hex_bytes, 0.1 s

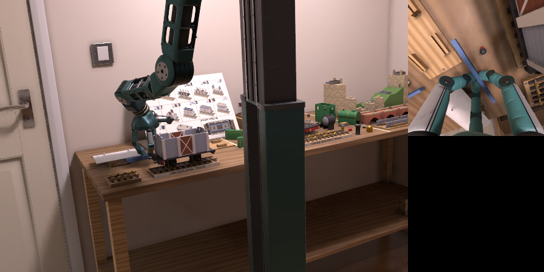R -230 397 1426, -1 100 1, -57 0 -82, 6, tips 0 -9 152, 13 7 153, -8 5 152. Base. Camera 436, -2 24 97, 100 7 0

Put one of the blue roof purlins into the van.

8677FD7047F78107E4FFF800800800800800800800800800800800800
